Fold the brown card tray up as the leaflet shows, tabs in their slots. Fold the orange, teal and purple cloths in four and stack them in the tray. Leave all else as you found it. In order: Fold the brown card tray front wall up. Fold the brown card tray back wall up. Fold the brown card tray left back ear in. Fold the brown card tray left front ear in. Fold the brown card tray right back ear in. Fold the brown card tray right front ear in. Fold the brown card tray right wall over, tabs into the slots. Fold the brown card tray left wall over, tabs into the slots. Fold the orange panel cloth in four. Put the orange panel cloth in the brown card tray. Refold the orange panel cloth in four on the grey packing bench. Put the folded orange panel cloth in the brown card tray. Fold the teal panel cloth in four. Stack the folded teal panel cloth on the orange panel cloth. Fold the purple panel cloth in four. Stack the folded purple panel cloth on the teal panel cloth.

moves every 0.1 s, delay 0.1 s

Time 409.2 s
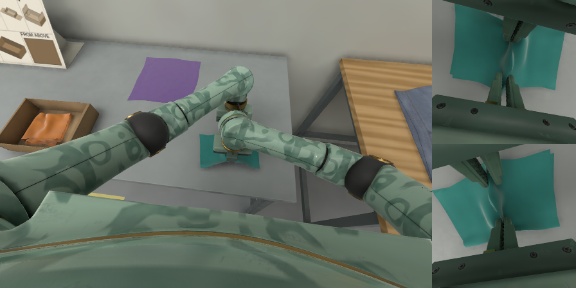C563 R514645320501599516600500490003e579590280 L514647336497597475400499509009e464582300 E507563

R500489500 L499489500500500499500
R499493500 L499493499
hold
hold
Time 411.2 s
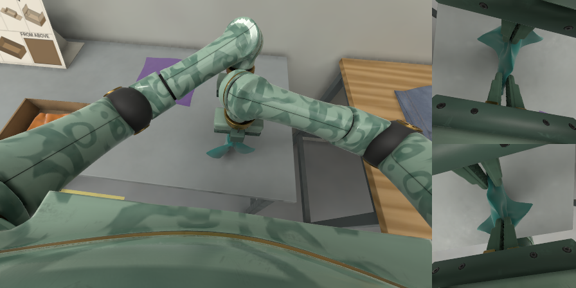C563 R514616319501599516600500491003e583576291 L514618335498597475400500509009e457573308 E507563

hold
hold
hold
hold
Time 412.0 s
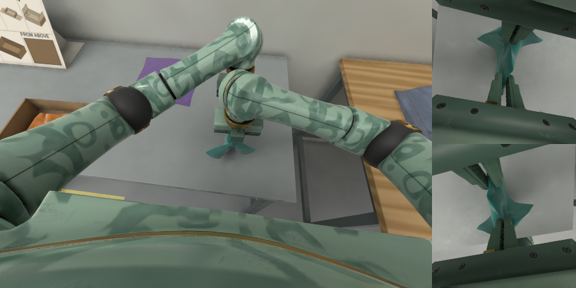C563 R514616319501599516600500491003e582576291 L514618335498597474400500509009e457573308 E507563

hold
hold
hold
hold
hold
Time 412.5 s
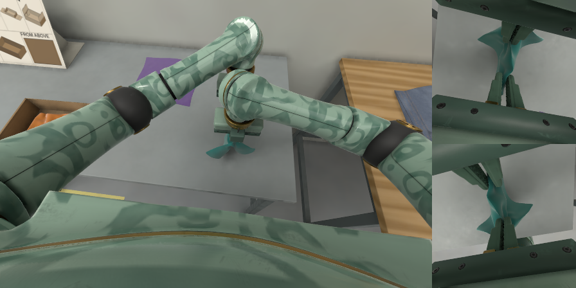C563 R514616319501599516600500491003e582576291 L514618335498597474400500509009e457573308 E507563

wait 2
R500505499 L500505499
R500510498 L500511499
R500513498 L500513498
R500513498e498511493 L500513498
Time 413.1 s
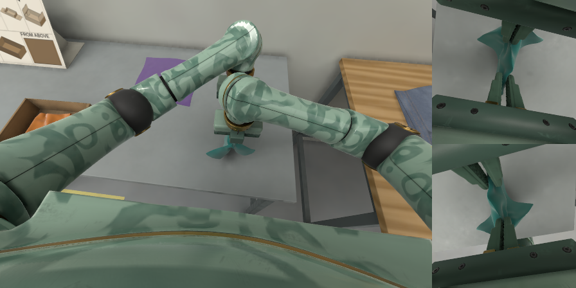C563 R514618319501599516600500491003e582577290 L514620335498597474400500509009e458574307 E507563

R499512498e497511492 L499513498
R499512497 L499513498
R500513497 L500512498
R500513498 L500513498
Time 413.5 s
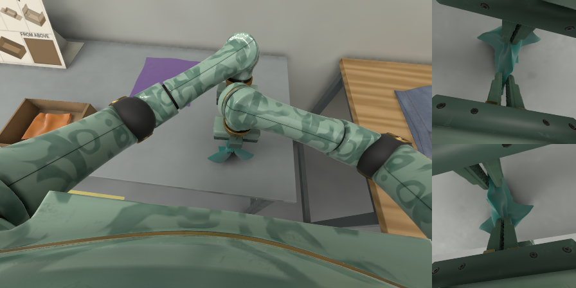C563 R514624319501599516600500491003e582582287 L514626335498597474400500510009e458577305 E507563

R500512499 L500513499
R499513498 L500512499
R500513497 L500512498
R500511498 L500512498
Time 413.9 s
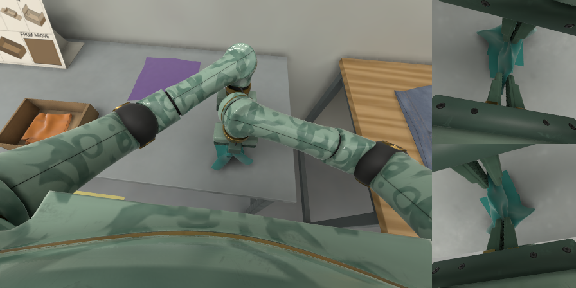C563 R514630318501599515600500491003e581585285 L514632334498596474400500509009e459580303 E507563

R500507499 L500507499
L500502499
hold
hold
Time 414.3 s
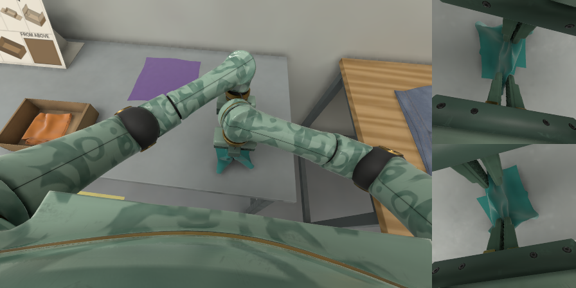C563 R514634318501599516600500490003e581586283 L514635333498597474400500509009e459581302 E507563

R501490504 L500490504
R501480508 L501481508
R501478510 L501478510
R501480510 L501480510
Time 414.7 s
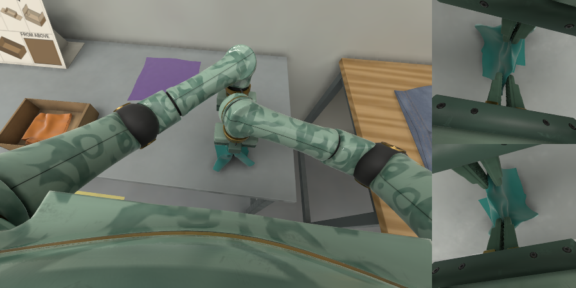C563 R514629319501599516600501491003e581584285 L514631335498597474400500509009e460579304 E507563

R501482511 L501482510
R501484512 L501484511
R501485513 L501485513
R501486514 L502486515
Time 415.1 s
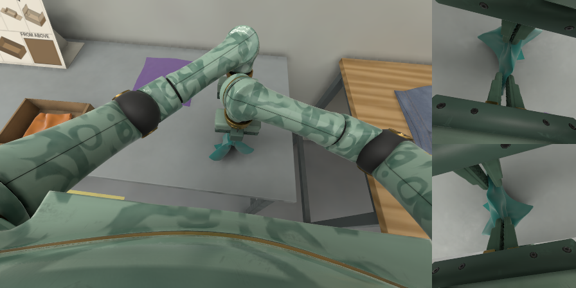C563 R515621324501599516600500491003e581579290 L515623340498597474400500509009e461573307 E507563

R501487517e495493507 L502487516
R502488518e495494506 L502488517
R502489517e496493506 L502489517
R502490515e496493506 L502490515
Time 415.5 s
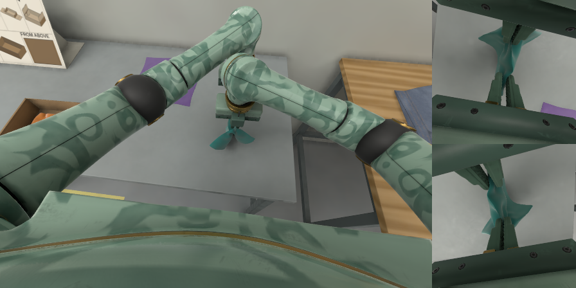C563 R515616331501599515600500491003e580575293 L515618347498596474400500509009e467566310 E507563

R501493512 L501493511
R500496507 L501495507
R500499502 L500499503
R500502498 L500503498
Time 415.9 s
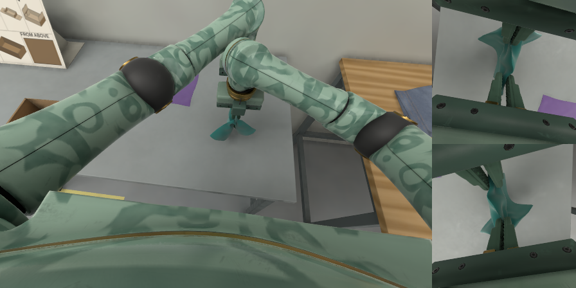C563 R516613336501599515600500491003e578573294 L516614353498597474400500509009e471558311 E507563

R500506495 L500506495
R499509494 L499509494
R499511492 L499510493
R499511491 L499511492
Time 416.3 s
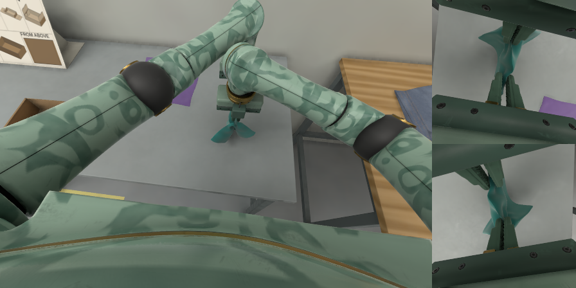C563 R516615335501599516600500491003e578575293 L516617351498597474400500509009e470561310 E507563

R499512490 L499512490
R499512489 L499512488
R498513486 L498513487
R498514484 L498514485
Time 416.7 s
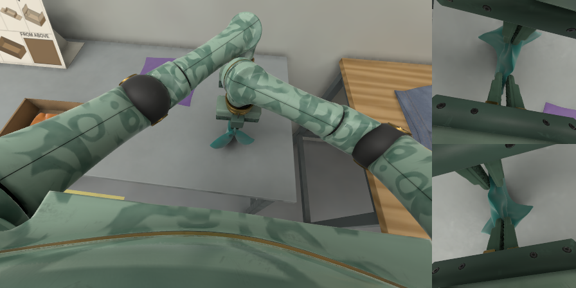C563 R515620331501599516600500491003e579578291 L516622347498597474400500509009e467567309 E507563

R498515482 L498516483
R499515482 L498515483
R499509489 L499509488
R500503496
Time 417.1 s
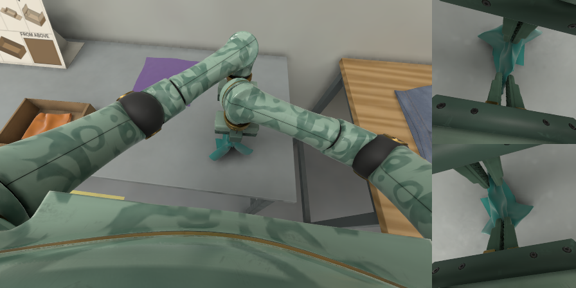C563 R515627324501599516600500491003e580582287 L515629340498597474400500509009e463575306 E507563

hold
hold
hold
hold
hold
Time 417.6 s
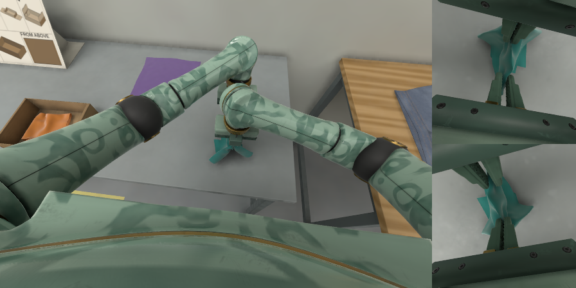C563 R515628323501599516600500491003e581583286 L515630339498597474400500509009e462576305 E507563

R499508493 L499508493
R498516486 L499516487
R498518484 L498518485
R498516486 L498517486
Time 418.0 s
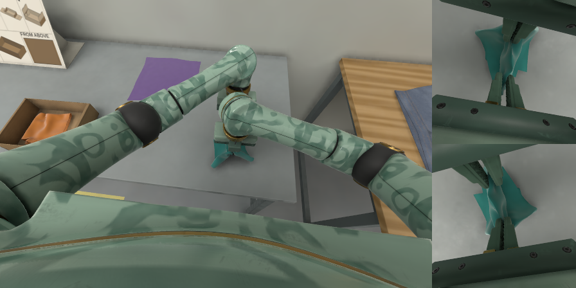C563 R514633320501599516600500490003e581585284 L515634336498597474400500509009e461578304 E507563

R499515487 L499516487
R499514488 L499515489
R499513490 L499513490
R499513491 L499512491
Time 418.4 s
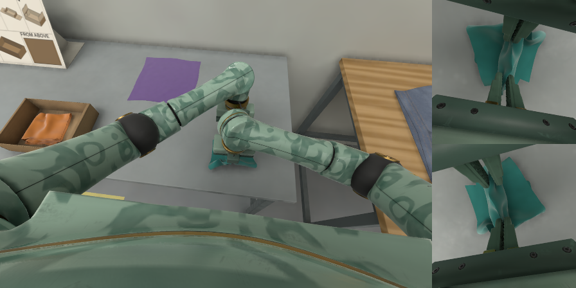C563 R514639314501599516600500490003e581589281 L514641330498597474400500510009e459583300 E507563

R500512492 L499511492
R500511492 L499511493
R499510492 L500510493
R499509493 L500509494
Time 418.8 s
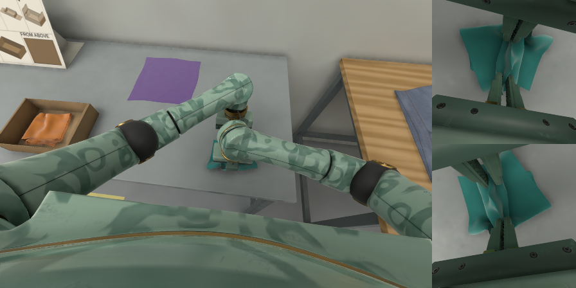C563 R513645311501599516600500490003e581591278 L514647327498597474400500510009e458586298 E507563

R499508495 L499508495
R500507496 L499507496
L500504498
R500501499 L500501499
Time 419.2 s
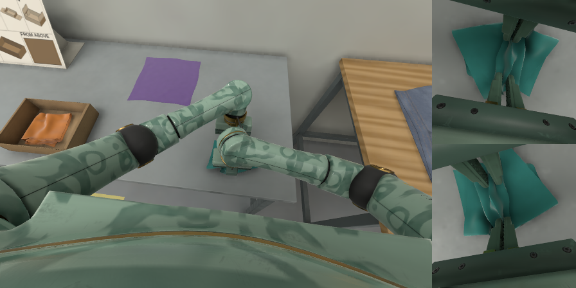C563 R513648309501599516600500490003e581593276 L513650325498597474400500510009e458588296 E507563

hold
hold
R499500499500500500513 L500500500500500500510
L500500500500500500507
R500499500 L500499500
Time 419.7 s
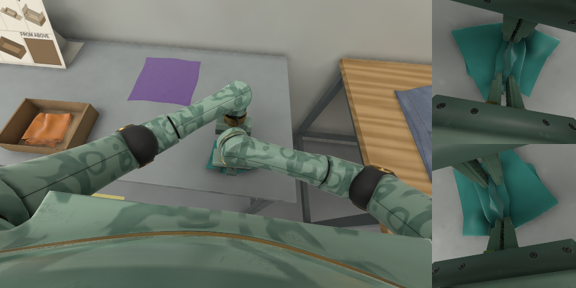C563 R513648309501599516600500490006e581593275 L513650325498597474400500510009e458588296 E507563

hold
R500499500500500500517 L500499500500500500517
hold
R500499500 L500498500500500500512
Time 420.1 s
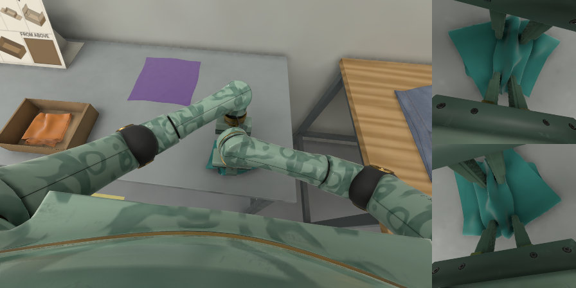C563 R513648309501599516600500490033e581593276 L513650325498597474400500510023e458588296 E507563

R500495500 L500494500
R500490500500500500504 L500490501
R501485500 L499485501
R501482500 L499482501500500500504
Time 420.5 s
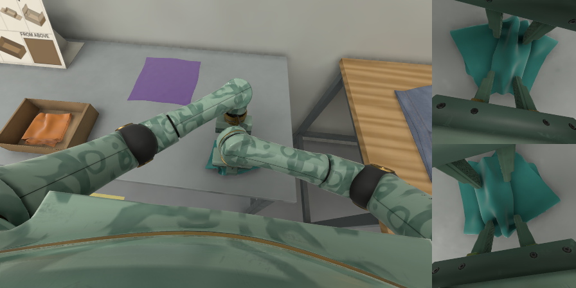C563 R513646309501599516600500490037e581592276 L513648325498597474400500510035e457588297 E507563

R501482499 L499483502
R501485499500499499503 L499485502500499500500
R504489499500496499500 L496488503501496501500e496500501
R507492498499492499500 L492492503502493502500
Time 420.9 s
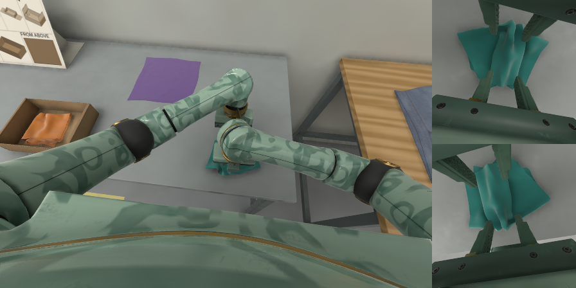C563 R514639309501599516600500491040e582590278 L513641326498597474400500509039e455586299 E507563

R511493496499490498500 L487494504502492502500
R514494495499490498500 L484494505502492502503
R516495495499490499500 L481495505502492502500
R517496495499490499500e516497493 L480496504502492501500
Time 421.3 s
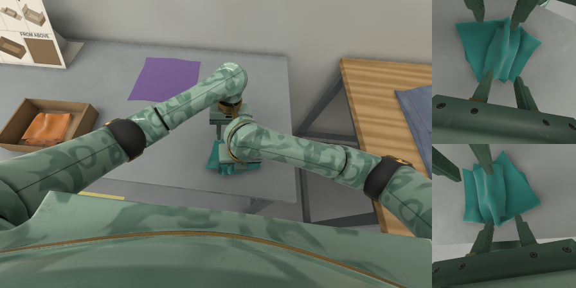C563 R518635308502599515600498505040e587588279 L508637328498597478400497498041e450587299 E507563

R516497495499490498500 L482497504502492501500
R515499496499489498500 L484499503502491502500
R514499499498486499500 L486500501503487502500
R513499499498483499503 L488500499503484502500
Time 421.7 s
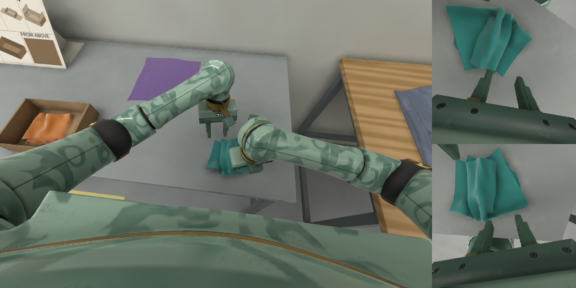C563 R525635306501599514598496521040e594587276 L500636330499598481401496484042e442587299 E507563

R512500499498481498500 L489500496503482502500
R511501500497481498500 L489500493503482502500
R512500501497481499500 L489500491504482502500
R511500502498481499500 L489500489504482502500
